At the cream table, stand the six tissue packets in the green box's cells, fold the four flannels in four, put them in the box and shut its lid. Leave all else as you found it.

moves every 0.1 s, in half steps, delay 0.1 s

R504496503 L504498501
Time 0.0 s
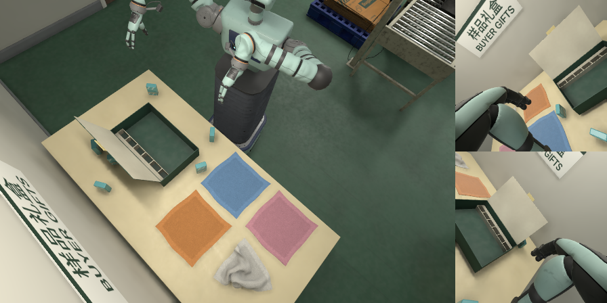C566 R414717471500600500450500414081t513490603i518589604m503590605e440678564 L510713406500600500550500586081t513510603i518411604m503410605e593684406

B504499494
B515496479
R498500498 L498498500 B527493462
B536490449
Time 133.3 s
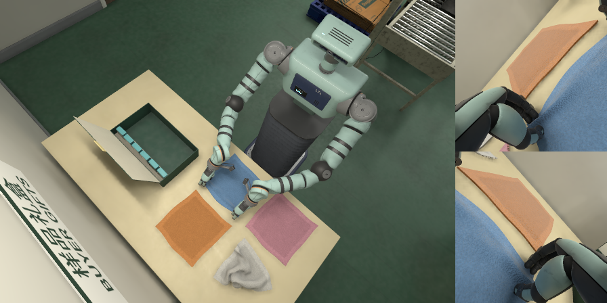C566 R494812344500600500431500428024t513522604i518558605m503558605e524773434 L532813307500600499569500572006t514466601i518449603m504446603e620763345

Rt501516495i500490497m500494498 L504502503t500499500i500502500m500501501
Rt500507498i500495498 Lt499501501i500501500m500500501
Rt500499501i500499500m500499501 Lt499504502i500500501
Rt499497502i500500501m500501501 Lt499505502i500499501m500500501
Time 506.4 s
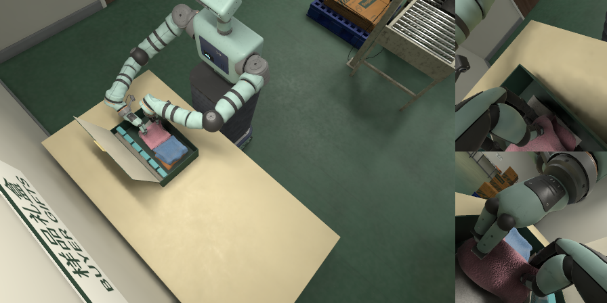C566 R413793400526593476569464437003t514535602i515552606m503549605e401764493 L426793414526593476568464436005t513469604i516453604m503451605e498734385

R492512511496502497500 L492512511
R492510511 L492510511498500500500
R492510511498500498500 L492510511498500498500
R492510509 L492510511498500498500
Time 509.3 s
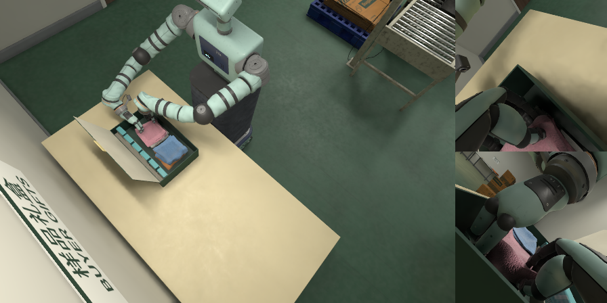C566 R405802406530591472567459438017t513524605i518554605m503554605e402769498 L418802421529592472567460438017t513475605i517446605m504446605e488739396

Rt500497500i500504500m500504500 Lt500503500i500497500m500497500
R504494501502500502500t501498500 L504494501
R504494501504500503500 L504492501502500502500t500503500i500497500m499497500
R504492501504500503500t500495500i500505500m500505500 L502492500504500503500t500505500i500495500m499495500
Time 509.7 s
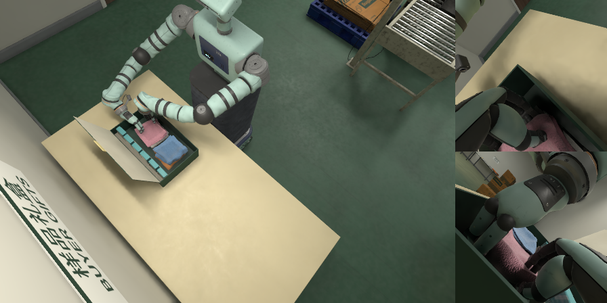C566 R405802406529592473567460438023t513521605i518557605m503557605e402768498 L418802421529592472567460438022t512478605i517443605m504443605e489739395

R502492500503500505500t500497500i500503500m500503500 L502494500505500505500t500503500i500497500m500497500
R502492500505500505500t500493500i500507500m500507500 L504492501505500505500t500507500i500493500m500493500
R502490500505500507500 L504490501505500507500i500494500m500494500
R502488502505500507500 L502488500507500507500
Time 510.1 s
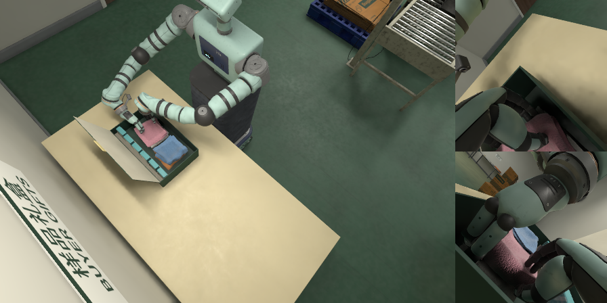C566 R405801407527593476568464436031t512518605i518561605m503561605e401767498 L418801421527593475568464437030t512482605i517439605m503439605e490740394

R504486503507500507500m500502500 L502486500507500507500
R502482500510500510500 L504484501508500510500
R502478500512500512500 L504480501512500512500
R504472501512500514500 L504474501514500513500
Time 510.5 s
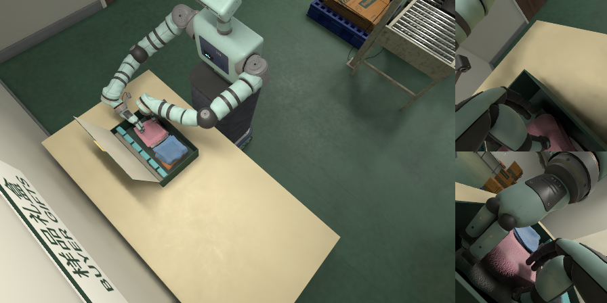C566 R405799407521596481570472435039t513514605i518565605m503565605e399764498 L418799421521596480570472435039t512486605i517434605m503434605e493740391

R504468501512500514500 L502470498512500514500
R504468501512500512500 L504468499512500514500
R504466499512500512500 L504466499512500512500
R504466499512500512500 L504468499512500512500
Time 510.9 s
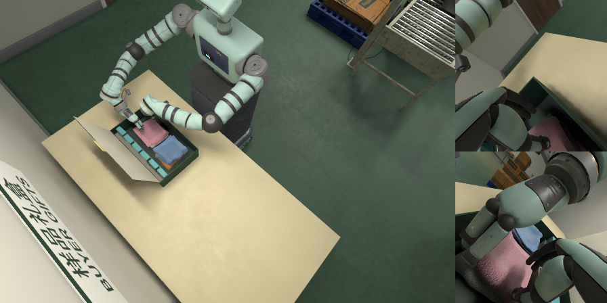C566 R405793407511599490572485433039t513514605i518565605m503566605e396758496 L418793421510599490573485433040t512486605i517434605m503434605e498741386

R504472499508500510500 L506472499508500510500
R504484501
R502492500502500502500 L502494500502500500500
hold
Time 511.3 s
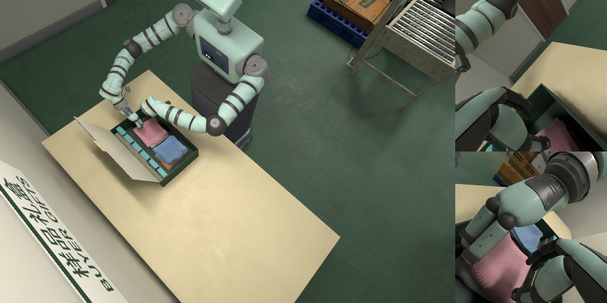C566 R405788407504600496573495432039t513514605i518565605m503566605e395753494 L418788421504600496573494432040t512486605i517434605m503434605e502742384

R502498502
R504494503 L504494501
R502482500498504498500 L506490501500500502500
R502470498497508495500 L508482500502500502500
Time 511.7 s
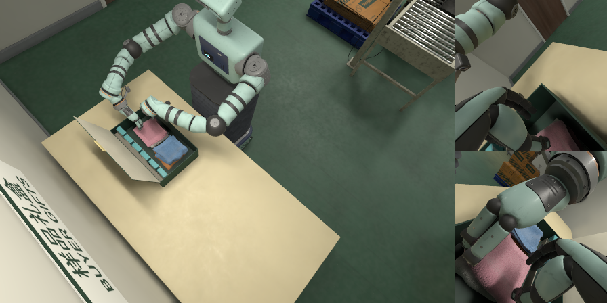C566 R405788407503600496573495432039t513514605i518565605m503566605e395753494 L418788421504600496573494432040t512486605i517434605m503434605e502741384

R501458496497510493500 L511472496504500503500
R499450494496514491500 L514466492503500505500
R500448492496518489500 L518464491503498505500
R502448490494520489500t500499500i500501500 L525466488504496503500t500501500i500499500m500499500
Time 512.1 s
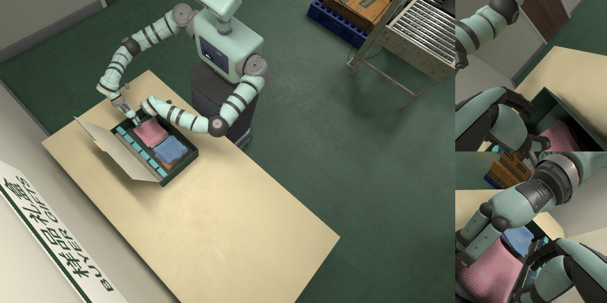C566 R404778405509599493565489425039t513514605i518565605m503566605e393749495 L420782420501600498574498432040t512486605i517434605m503434605e506739380

R502452488492522486500e493486507 L535472478504494503500e535484476
R500456488492524486500m500501500 L542480471502492502500t500502500m500499500
R501456486492524486500 L549484467502488502500i500499500m500499500
R503456486492524486500t500499500 L552488463502486502500t501502500i500498500m500498500
